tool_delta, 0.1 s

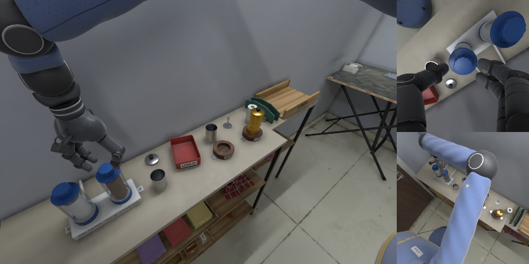R -280 404 316, 0 100 0, -100 0 9, 53, tips 0 -39 177, 15 37 178, -15 37 178. Base. Camera 620, -1 68 74, 100 1 0

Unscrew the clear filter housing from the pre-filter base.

R500499520500500500499t500500500i500500500m500500500 B500500500
